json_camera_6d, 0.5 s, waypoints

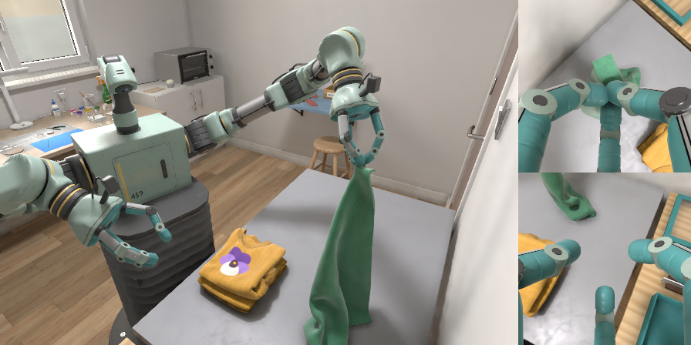R -190 141 551, 83 54 14, -42 77 -48, 45, tips 0 -31 147, 26 15 147, -26 16 147. L 203 -25 598, 13 98 -17, -79 0 -61, 1, tips 0 9 144, 4 -2 141, -12 -1 143. Base. Camera 1483, -2 -87 -50
{"right": {"position": [-0.190, 0.141, 0.551], "rotation": [0.371, -0.336, -0.865, -0.422, 0.769, -0.480], "gripper": 0.045, "thumb": [0.000, -0.031, 0.147], "index": [0.026, 0.015, 0.147], "middle": [-0.026, 0.016, 0.147]}, "left": {"position": [0.203, -0.025, 0.598], "rotation": [0.596, -0.215, -0.774, -0.792, -0.002, -0.610], "gripper": 0.001, "thumb": [0.000, 0.009, 0.144], "index": [0.004, -0.002, 0.141], "middle": [-0.012, -0.001, 0.143]}, "base": [0.000, 0.000, 0.000]}

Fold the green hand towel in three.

{"right": {"position": [-0.132, 0.154, 0.586], "rotation": [0.400, -0.379, -0.834, -0.292, 0.810, -0.508], "gripper": 0.056, "thumb": [0.000, -0.036, 0.147], "index": [0.032, 0.018, 0.147], "middle": [-0.032, 0.018, 0.147]}, "left": {"position": [0.203, -0.025, 0.598], "rotation": [0.596, -0.215, -0.774, -0.793, -0.002, -0.610], "gripper": 0.013, "thumb": [0.000, -0.009, 0.132], "index": [-0.015, 0.009, 0.125], "middle": [0.014, 0.009, 0.125]}, "base": [0.000, 0.000, 0.000]}
